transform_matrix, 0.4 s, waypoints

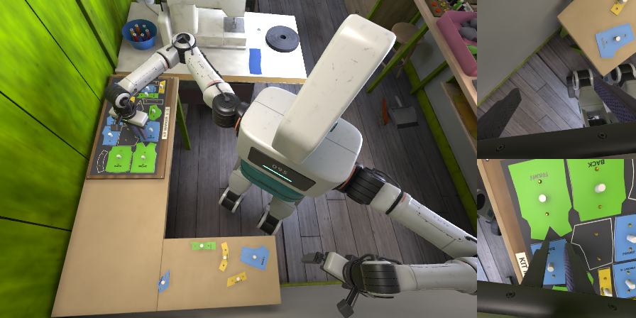R 194 -571 72, 0 0 -100, 22 -98 0, 26. L 300 279 199, 0 0 -100, 0 -100 0, 128. Base. Camera 440 -27 958, -39 -14 -91, -51 86 9
right matrix: 0.976 0.217 -0.003 0.194 0.217 -0.976 -0.004 -0.571 -0.004 0.003 -1.000 0.072; gripper: 0.026
left matrix: 1.000 0.000 0.000 0.300 0.000 -1.000 0.000 0.279 0.000 0.000 -1.000 0.199; gripper: 0.128
base: 0.000 0.000 0.000

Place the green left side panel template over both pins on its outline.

right matrix: 0.760 0.650 -0.003 0.277 0.650 -0.760 -0.002 -0.458 -0.003 -0.001 -1.000 0.072
left matrix: 1.000 0.000 0.000 0.300 0.000 -1.000 0.000 0.280 0.000 0.000 -1.000 0.200
